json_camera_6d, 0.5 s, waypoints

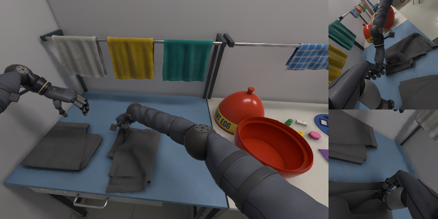R -210 113 760, -1 74 68, -75 -45 48, 0, tips 14 48 121, 22 58 126, 4 58 126, -12 54 121, -28 55 109. L -396 18 627, 4 73 68, -99 13 -9, 69, tips 15 -5 124, 21 -89 125, 4 -89 125, -13 -89 121, -27 -91 109. Base. Head 0 42. Camera 1417, 0 -74 -67
{"right": {"position": [-0.210, 0.113, 0.760], "rotation": [-0.660, 0.504, -0.557, -0.751, -0.453, 0.480], "gripper": 0.000, "thumb": [0.014, 0.048, 0.121], "index": [0.022, 0.058, 0.126], "middle": [0.004, 0.058, 0.126], "ring": [-0.012, 0.054, 0.121], "little": [-0.028, 0.055, 0.109]}, "left": {"position": [-0.396, 0.018, 0.627], "rotation": [0.155, 0.666, -0.730, -0.987, 0.134, -0.088], "gripper": 0.069, "thumb": [0.015, -0.005, 0.124], "index": [0.021, -0.089, 0.125], "middle": [0.004, -0.089, 0.125], "ring": [-0.013, -0.089, 0.121], "little": [-0.027, -0.091, 0.109]}, "base": [0.000, 0.000, 0.000], "head": [0.000, 0.734]}

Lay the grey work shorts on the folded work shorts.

{"right": {"position": [-0.218, 0.113, 0.765], "rotation": [-0.653, 0.508, -0.561, -0.754, -0.504, 0.421], "gripper": 0.022, "thumb": [0.015, 0.028, 0.124], "index": [0.021, 0.065, 0.125], "middle": [0.004, 0.065, 0.125], "ring": [-0.012, 0.065, 0.121], "little": [-0.028, 0.068, 0.109]}, "left": {"position": [-0.396, 0.018, 0.627], "rotation": [0.155, 0.666, -0.730, -0.987, 0.134, -0.088], "gripper": 0.069, "thumb": [0.015, -0.005, 0.124], "index": [0.021, -0.089, 0.125], "middle": [0.004, -0.089, 0.125], "ring": [-0.013, -0.089, 0.121], "little": [-0.027, -0.092, 0.109]}, "base": [0.000, 0.000, 0.000], "head": [-0.001, 0.734]}
